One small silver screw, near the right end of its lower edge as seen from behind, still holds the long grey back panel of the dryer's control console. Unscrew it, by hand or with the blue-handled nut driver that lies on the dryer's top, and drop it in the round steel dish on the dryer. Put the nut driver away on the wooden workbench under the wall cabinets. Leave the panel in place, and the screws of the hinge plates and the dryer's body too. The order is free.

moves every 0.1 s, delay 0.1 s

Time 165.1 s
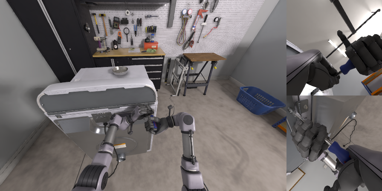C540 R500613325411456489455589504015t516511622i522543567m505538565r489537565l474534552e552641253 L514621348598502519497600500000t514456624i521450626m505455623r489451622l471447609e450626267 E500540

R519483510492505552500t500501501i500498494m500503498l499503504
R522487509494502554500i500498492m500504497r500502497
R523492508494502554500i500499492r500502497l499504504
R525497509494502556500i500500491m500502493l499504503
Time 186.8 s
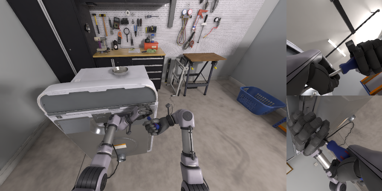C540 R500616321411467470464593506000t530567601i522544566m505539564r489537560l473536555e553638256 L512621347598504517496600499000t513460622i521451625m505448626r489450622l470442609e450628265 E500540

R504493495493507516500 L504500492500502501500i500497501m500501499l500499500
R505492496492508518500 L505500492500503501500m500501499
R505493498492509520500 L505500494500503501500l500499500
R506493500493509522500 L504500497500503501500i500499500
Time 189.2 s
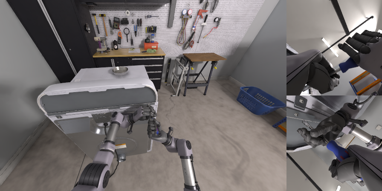C540 R513604322486402513403516517000t530567601i522544566m505539564r489537560l473536555e555656229 L518621343599511504489599500000t514460623i521447626m505446626r489446622l468434609e452624267 E500540

Lt500516500m500486499r499485499
Lm500491499r499493499
Lt501502500i500498499
Li500500499r500499500
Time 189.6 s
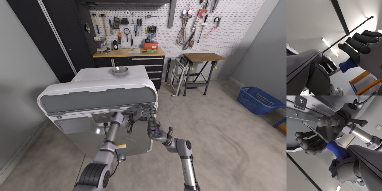C540 R513604322486402513403516517000t530567601i522544566m505539564r489537560l473536555e555656229 L518621343599511504489599500044t514484624i523423626m505426625r487424622l466423609e452624267 E500540

hold
Lt500499501i500501500
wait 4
L499500500500500501500
L497499499500499503500
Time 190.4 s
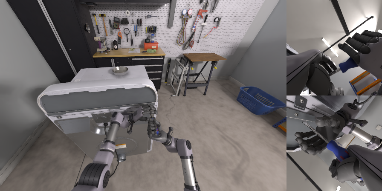C540 R513604322486402513403516517000t530567601i522544566m505539564r489537560l473536555e555656229 L518621343599511504489599500044t515483625i523424626m505424625r487424621l466423609e452624267 E500540

L494498499500498505500
L491498498501497507500
L490497497501496508500
L489496496501495508500
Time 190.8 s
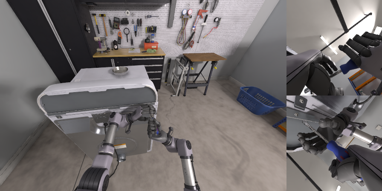C540 R513604322486402513403516517000t530567601i522544566m505539564r489537560l473536555e555656229 L515621342598517506483598500044t515483625i523424626m505424625r487424621l466423609e451629264 E500540

L492497493500496507500
L497499489
L501500487
L503500487
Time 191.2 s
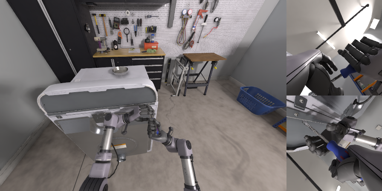C540 R513604322486402513403516517000t530567601i522544566m505539564r489537560l473536555e555656229 L512620339596527511473596499044t515483625i523424626m505424625r487424621l466423609e451636257 E500540

L503500488
L502501489
L502501490
L502501492
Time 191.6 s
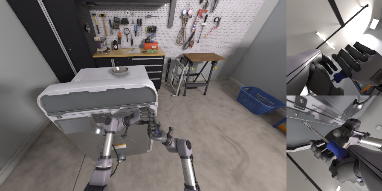C540 R513604322486402513403516517000t530567601i522544566m505539564r489537560l473536555e555656229 L513620334596526511473596499044t515483625i523424626m505424625r487424621l466423609e452641253 E500540

L502500495
L501500497
R500500502
hold
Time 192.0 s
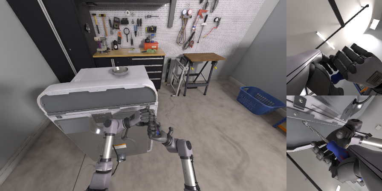C540 R513604322486402513403516516000t529567602i522544566m505539564r489537560l473536555e555656228 L513620332596526511474596498043t515483625i523424626m505424625r487424621l466423609e452642251 E500540

Li500499499
Lt500496500i500504500m500503500r500503500l501503500
Lt500494500i500505500m500505500r500505500l501505500
Lm500505500l501505500
R500500502 Lt500495500i499506500m500505500r500505500l501505500
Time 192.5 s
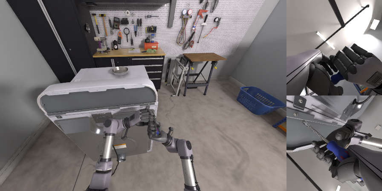C540 R513604322486402513403516516000t529567601i522544566m505539564r489537560l473536555e555656228 L513620332596526510474596498036t515479625i523428626m505427625r487427621l466427609e452642251 E500540

Lt500495500m500505500r500505500l501505500
Lt500494500i499506500m500505500r500505500l501505500
Lt500494500i499506500m500505500r500505500l501505500
Lt500494500i499506500m500505500r500505500l501505500
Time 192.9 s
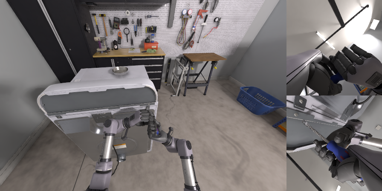C540 R513604322486402513403516516000t530567602i522544566m505539564r489537560l473536555e555656228 L514620332596526510474596499023t515472625i522435626m505434625r487433621l468433609e452642251 E500540

Lt500500499i499506500m500505500r500505500l501505500
Li500501499m500505500r500505500l501505500
Lm500505500r500505500l501505500
L500500500501500500500t501488498i499507498m500501499r501506500l501505500
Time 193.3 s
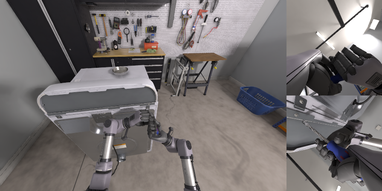C540 R513604322486402513403516516000t530567602i522544566m505539564r489537560l473536555e555656228 L514620332596526511474596499020t515473624i522437626m505439626r488440622l469439609e453642251 E500540

Lt503471491i499516495m500506497
Lt505458480i498524490m500510494
L501500499t506456477i498527488m500513494
Li498528488m500514493r500502500l500501500
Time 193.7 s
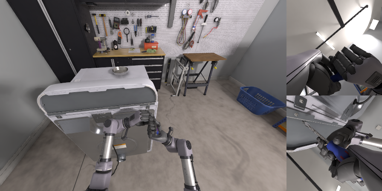C540 R513604322486402513403516516000t530567602i522544566m505539564r489537560l473536555e555656229 L513620332596526511474596499015t514469624i522438626m505438625r488444622l470444609e452642251 E500540

Lr501507497
hold
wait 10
Rt499493508i500496495m500502500r500501498
Rt497472515m500503500r500501497
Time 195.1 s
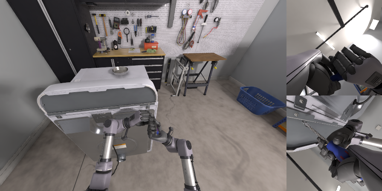C540 R513604322486402513403516516000t530566602i522544566m505539564r489537560l473536555e555656228 L514620332596526511474596499015t514469624i522438626m505439625r489445621l470444609e452642251 E500540

Rt496469513m500503499r500502496
Rt496459514i500499492m500503498r500503495 Lt508458477
Rt495455508i500501492m500501497r500503494 Lt508462481i498526489m500513494
Rt497465504m500498497 Lt509458478i498529487m500515493
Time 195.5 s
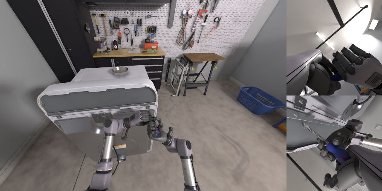C540 R513604322486402513403516516001t526525622i521539565m505543564r489537560l473536555e555656229 L514620332596526511473596500015t514468624i522438626m505438626r489445622l470444609e453642251 E500540

Rt499487499i500502495m500496497
Rt500503499i500503496m500495497
Rt501508500i500504498m500495498
hold
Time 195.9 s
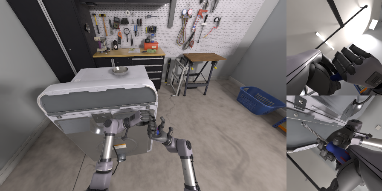C540 R513604322486402514403516516019t524505623i521540565m505539564r489536559l473536555e555656228 L514620332596527511473596500015t514468624i522438626m505438626r489445622l470444609e453642251 E500540

hold
Rt500502500m500506501r500502499
Ri500497503m500499508r500498506l500498505
Ri500498505m500501511r500500510l500500508
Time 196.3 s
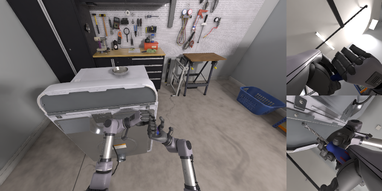C540 R513604322486402514403517516015t524510623i521541566m505539565r489537560l473536555e555656228 L514620332596526511473596500015t514469624i522438626m505439626r489445621l470444609e453642251 E500540

Ri500501509m500502511r500501510l500501509
Ri500503510m500503511r500502511l500502509 Lt506464483i498526489m500512494r500503499
Ri500503510m500504511r500503511l500503509 Lt505470487i498523491m500510495r500502499
Ri500505510m500505511r500504511l499503509
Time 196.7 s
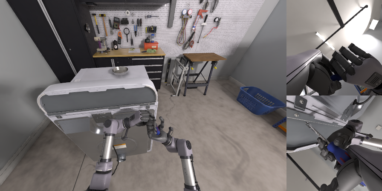C540 R513604322486402513403516517015t524510623i521541577m505540580r489537574l473536567e555656229 L514620332596526511474596500015t515469624i522437626m505439625r489447621l470444609e453642251 E500540

Ri500506510m500506511r500505511l499504509
Ri500507510m500507511r500506511l499505509
Ri500508510m500508511r500507510l499506509
Ri501508509m500510510r499509510l499507508
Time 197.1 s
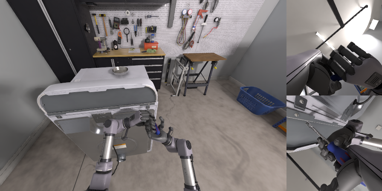C540 R513604322486402513403516517022t524510623i521548590m505547595r489544589l472542579e555656229 L514620332596526511474596500015t516469624i522437626m505439625r489447621l470444609e453642251 E500540

Ri500506508m500511510r499510510l498508508
Rt500500499i500504506m500509508r499511509l499508507 Lt504465484i498525489m500511494
Rt500502499i500503506m500506507r499511508l499506506 L500500500t505461481i498527488m500513494r500503499
Rt500501500i500503506m500504506r499508507l499504505 Lt506458478i498529487m500514493
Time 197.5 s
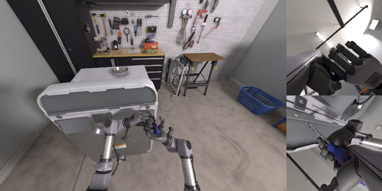C540 R513604322486402513403516517032t524510623i522554600m505560607r488557602l471552589e555656229 L514620332596526511474596500015t515469624i522437626m505439625r489447621l470444609e453642251 E500540

Ri500504505m500504505r500506505l500503504
Ri500504505m500504505r500504505l500502504 Lr500503499
Rt500500499i500504505m500505505r500504505l500503504
Ri500504505m500506505r500504504l499503504
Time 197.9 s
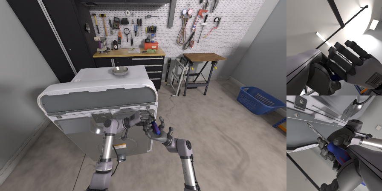C540 R513604322486402513403516517035t524511623i522556606m505565615r487565610l470556595e555656229 L513620332596526511474597500015t515469624i522438626m505439625r489447621l470444609e452642251 E500540

Rt491501502i501512513m500512508r499513510l498509509
R500500499t491498502i503534518m500513506r499514508l495525512
R501501498t493497502i503534514m500513505r499512505l495524509
R501502498i502526504m500509502r499509502l497515503
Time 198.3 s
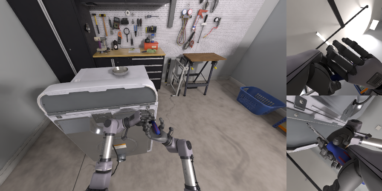C540 R513604322486402513403516516052t516511624i523577625m505579623r486579620l466575609e555656228 L513620332596526510474597499015t515469624i522438626m505439625r489447621l470444609e452642251 E500540

R501503498t499498500i502517499m500505502
R501504498i501513498l499502500
R501504498i501509498
R501505498i501505498
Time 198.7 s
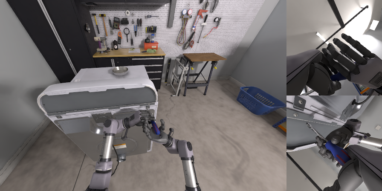C540 R514605321486402513403516516066t515508624i525593626m505586626r486586621l464585610e555656227 L513621332596526510474597499015t515469624i522438626m505439625r489447621l470444609e452642251 E500540

R501504498i500502499 Li498529486l500502499
R501504498i500499499 Lt506460480i498528487m500513493r500502499
R501503498i500496500 Lt505467486i498524490m500511495r500501500
R502503497i500495500 Lt504470487i498522491m500510495l500501500
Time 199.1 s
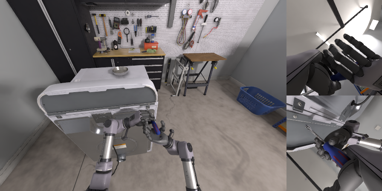C540 R514607320486402513403516517067t515508624i525594625m505586626r486586621l464586610e556657226 L514620332596526511474597500015t514469624i522438626m505440625r489448621l470445609e453642251 E500540

R502503497i499493500
R501502498i499494500 Lt505469487r500499500
hold
hold
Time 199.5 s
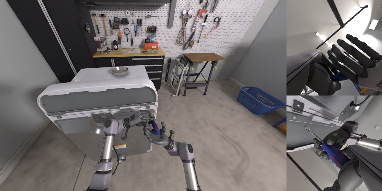C540 R515608319486402513403516517063t515508624i524586625m505586626r486586621l464586610e557657225 L514620332596526511474596500015t514469624i522438626m505440625r489447621l470444609e453642251 E500540

Lr500503499
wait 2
Lr500501500
hold
R501499500 Lr500499500
hold
R500500500
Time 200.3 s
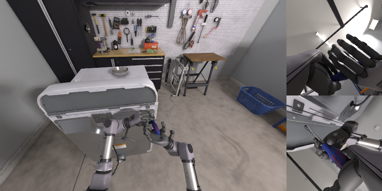C540 R515608319486402513403516517063t515508624i524586625m505586626r486586621l464586610e557657225 L514620332596526511474596500015t514469624i522438626m505440625r489447621l470445609e453642251 E500540

R500503500 Lr500502499
R501508499
R502514498
R503519497
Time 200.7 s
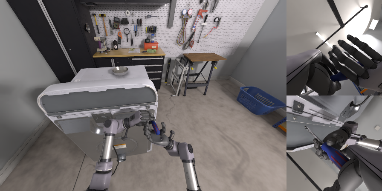C540 R515609319486402513403516517063t515508624i524586625m505586626r486586621l464586610e557657225 L514620332596526511474596500015t514469624i522438626m505440625r489447621l470445609e453642251 E500540

R504524497
R504527497
R504528497500498502500
R503528499501496504500
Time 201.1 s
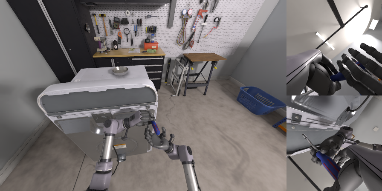C540 R517619317486402513403516517063t515508624i524586625m505586626r486586621l464586610e558658223 L514620332596526511474596500015t514469624i522438626m505440625r489447621l470445609e453642251 E500540

R503527501502493506500
R503523503503491508500
R502519504502491508500
R501514504502493507500
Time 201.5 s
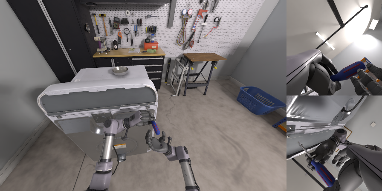C540 R519630317493401510401508508063t515508624i524586625m505586626r486586621l464586610e558655230 L514620332596526511474596500015t514469624i522438626m505440625r489447621l470445609e453642251 E500540

R501510502501495505500
R501504500501497502500
hold
R500500500500500500500
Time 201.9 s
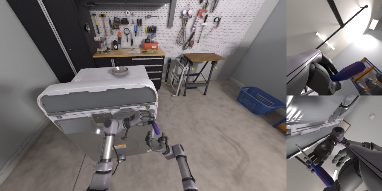C540 R519634318500400508400500500063t515508624i524586625m505586626r486586621l464586610e557652237 L514620332596526511474596500015t514469624i522438626m505440625r489447621l470445609e453642250 E500540

hold
L500500501500500502500
L500499502498501504500
L500498502497502507500
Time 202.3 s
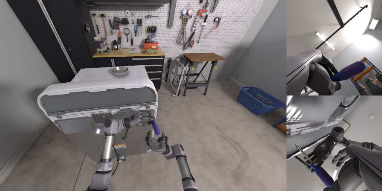C540 R519634318500400508400500500063t515508624i524586625m505586626r486586621l464586610e557652238 L514620332596527511473596500015t514469624i522438626m505440625r489447621l470445609e453642251 E500540

L500498502496502510500
L501498503495503512500
L501498504495503513500
L501498505494504514500
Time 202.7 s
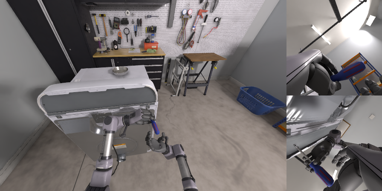C540 R519634318500400508400500500063t515508624i524586625m505586626r486586621l464586610e557652238 L514620333592540506460592496015t514469624i522438626m505440625r489447621l470445609e454640253 E500540

L501497504494504515500
L501497504494504516500t505469488m500509496r500502499l499502500
L501498504494504515500
L501498504495503514500
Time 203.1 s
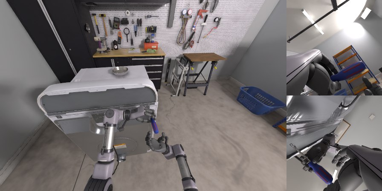C540 R519634318500400508400500500063t515508624i524586625m505586626r486586621l464586610e557652237 L514620334581558497442581491015t514470624i522438626m505440625r489448621l470445609e456634259 E500540

L501498504495503513500l499500500
L501498503496503512500
L501498503497502510500
L501499502498501507500
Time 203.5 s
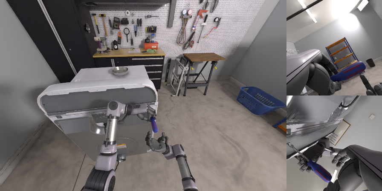C540 R519634318500400508400500500063t515508624i524586625m505586626r486586621l464586610e557652237 L514620335568572488427567489015t514470624i522438626m505440625r489448621l470445610e459626265 E500540

hold
hold
hold
L500496502495501502500
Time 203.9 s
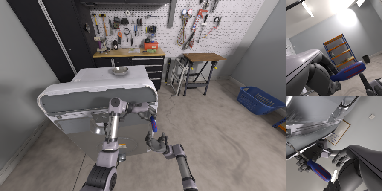C540 R519634318500400508400500500063t515508624i524586625m505586626r486586621l464586610e557652237 L514620336564576486423563488015t514470624i522438626m505440625r489448621l470445610e460624266 E500540

L501492504491501504500
L500490505491501505500
L500492504492500504500
L500496503m500508496l499501499
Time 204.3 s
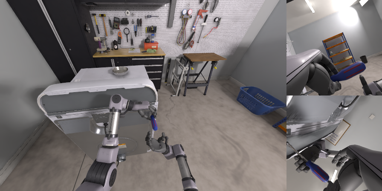C540 R519634318500400508400500500063t515508624i524586625m505586626r486586621l464586610e557652237 L514618337560577478420558484015t514470624i522438626m505440625r489448621l470445610e460619269 E500540

L500499502
L500501502l499502499
L499501501500500498500l499501500
L499501501500500497500l499500500
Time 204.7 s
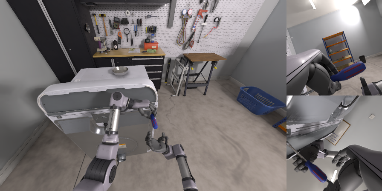C540 R519634318500400508400500500063t515508624i524586625m505586626r486586621l464586610e557652238 L514617337559577475419556481015t514470624i522438626m505440625r489448621l470445609e460616271 E500540

L499502501501499496500t506465485i498524490m500509496r500502499l499500500
L499502501502499495500t507461481i498526488m500510495r500503499l499501500
L499503501503499495500t507458478i498528487m500512495l499501500
L498504501503500496500l499502500
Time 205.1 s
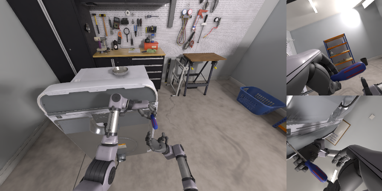C540 R519634318500400508400500500063t515508624i524586625m505586626r486586621l464586610e557652238 L514617337563574477422560481015t515469624i522438626m505440625r489448620l470444609e459618270 E500540

L498504501504500496500i498529487r500501499l499502499
L499504501505499496500l499503499
L499503501504499496500m500511494l499502499
L499502502502500497500i498530486r500503499l499501500
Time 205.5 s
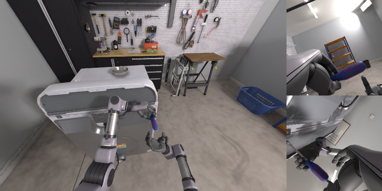C540 R519634318500400508400500500063t515508624i524586625m505586626r486586621l464586610e557652238 L513619337567571481426566485014t515469624i522438626m505440625r489448620l470445609e458621268 E500540

Ll499501500
Lr500502499l499501500
Lt505462479i498525489m500511496r500502499
Lt505474485r500501500
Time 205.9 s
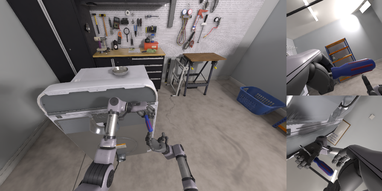C540 R519634318500400508400500500063t515508624i524586625m505586626r486586621l464586610e557652238 L513619338569570482428568486000t515452618i521447623m505447621r489451619l470445609e457622268 E500540

Lt505477487i498520491m500505499
R498500500501501499500 Lt505476485i498521490m500507497
R495499501503504498500 Lt506474483i498522489r500501500
R490499503504507496500 Lt506473483i498523489m500508497
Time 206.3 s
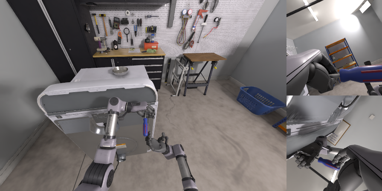C540 R519634318499400508400501500063t515508624i524586625m505586626r486586621l464586610e557651238 L513619338569570482428568486000t515451619i521447625m505448623r489452619l470445609e457622268 E500540

R487499503506510495500
R484499503507511494500 Lt506472482i498524488m500508496r500501500
R482498504508513493500 Lm500509496
R481498504508514493500 Li498524488r500501500
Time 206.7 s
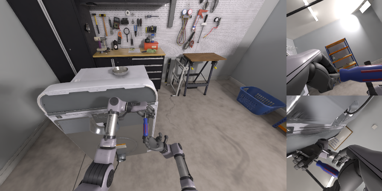C540 R514634319493400500401507514063t515508624i524586625m505586626r486586621l464586610e555651238 L513619338569570482428568486000t514451619i521447625m505448623r489452619l470445609e457622268 E500540

R481498504508514492500 Lr500501500
R482492502507512493500 Lt507471482
R484481500505509495500 Lt507470481i498524487r500501500
R487472498503505497500 Li498525487m500509495
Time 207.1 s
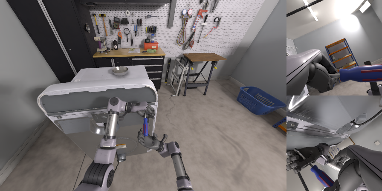C540 R505632320482402491407514533063t515508624i524586625m505586626r486586621l464586610e551652237 L513619338569570482428568486000t514451620i521448625m505449623r489454619l470445609e457622268 E500540

R490468497 Lr500501500
R492466496
R493467496 Lm500510495r500501500
R494472497 Lt507470480
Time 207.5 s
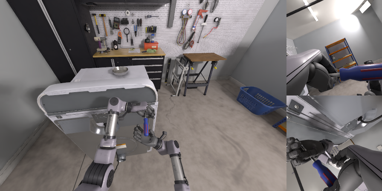C540 R500619319479403489409516538063t515508624i524586625m505586626r486586621l464586610e546654232 L513619338569570482428568486000t514451620i521448625m505449624r489455619l470445609e457622268 E500540

R495476497 Lr500501500
R496481498 Lr500501499
R497485498
R497488499 Lr500501500
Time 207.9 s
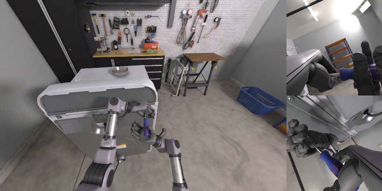C540 R498609318479403489409516538063t515508624i524586625m505586626r486586621l464586610e543654230 L513619338569570482428568486000t514451620i521448625m505449624r489456619l470445609e457622268 E500540

R498491499
R498492499
R498494499 Lt506472483i498524488m500509496
R499495499 Lt505478488i498520491m500507497
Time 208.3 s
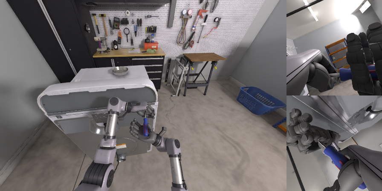C540 R497605317479403489409516538063t515508624i524586625m505586626r486586621l464586610e541654230 L513619338569570482428568486000t514451620i521448625m505449624r490457619l470445609e457622268 E500540

Lt504485493i499516493m500505498r500499501l500499500
Lt503489496i499513495m500503499r500498501
Lt503488495
Lm500504498l500499500
